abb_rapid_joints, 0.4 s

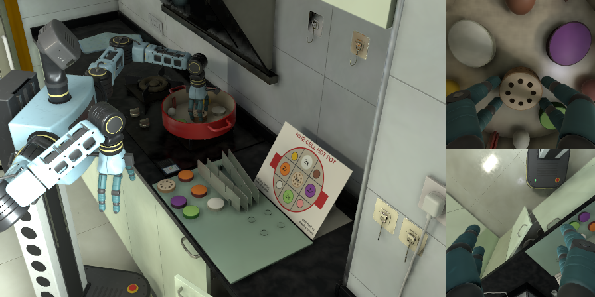R joints 146 74 -108 121 -58 112 141, 329 -291 339, 0 0 -100, 0 100 0, 112, tips 19 -66 131, 19 66 131, -19 66 131, -19 -66 131. L joints 84 98 -90 105 89 -85 93, 364 507 102, 0 1 -100, -7 -100 -1, 57, tips 19 37 131, 19 -37 131, -19 -36 131, -19 36 131. Torso joints 685. Base. Camera 784 -1273 1213, -14 80 -58, 98 18 0
T_ROB_R: MoveAbsJ [145.7,73.8,-108.2,120.9,-57.6,112.1,141.1], vmax, fine, tool0;
T_ROB_R: g_MoveTo 111.7;
T_ROB_R: Set_thumb [18.6,-65.9,131.1];
T_ROB_R: Set_index [18.6,65.7,131.2];
T_ROB_R: Set_middle [-18.6,65.7,131.2];
T_ROB_R: Set_ring [-18.6,-65.7,131.2];
T_ROB_L: MoveAbsJ [84.1,98.3,-89.5,104.9,89.1,-84.5,92.8], vmax, fine, tool0;
T_ROB_L: g_MoveTo 57.3;
T_ROB_L: Set_thumb [18.7,36.9,130.8];
T_ROB_L: Set_index [18.6,-36.6,130.9];
T_ROB_L: Set_middle [-18.6,-36.2,131.0];
T_ROB_L: Set_ring [-18.6,36.3,130.8];
Set_torso [684.6];
Set_base [0.0,0.0,0.0];

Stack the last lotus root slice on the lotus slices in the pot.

T_ROB_R: Set_thumb [18.6,-65.8,131.2];
T_ROB_L: MoveAbsJ [84.5,98.5,-88.8,105.0,89.3,-85.6,92.7], vmax, fine, tool0;
T_ROB_L: g_MoveTo 63.7;
T_ROB_L: Set_thumb [18.7,39.7,130.8];
T_ROB_L: Set_index [18.6,-39.6,130.9];
T_ROB_L: Set_middle [-18.6,-40.0,131.1];
T_ROB_L: Set_ring [-18.6,39.5,130.8];
Set_base [0.0,-0.1,0.0];
